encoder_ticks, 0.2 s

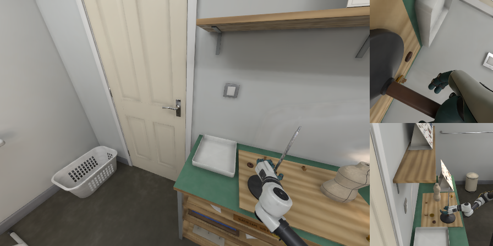R joints -12 44 114 -34 -54 -1, 439 -512 119, 26 -93 -24, 96 27 0, 62, tips 15 12 125, 24 89 125, 6 90 125, -10 40 66, -22 39 60. Torso joints 289. Base. Camera 120 -21 612, 85 -15 -51, -17 -99 1
1908,2543,3350,1660,1429,2031,62,15,12,125,24,89,125,6,90,125,-10,40,66,-22,39,60,289,0,0,2048

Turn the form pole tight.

1974,2477,3325,1667,1444,1947,69,15,5,125,24,89,125,6,90,125,-10,40,66,-21,39,60,289,0,0,2047
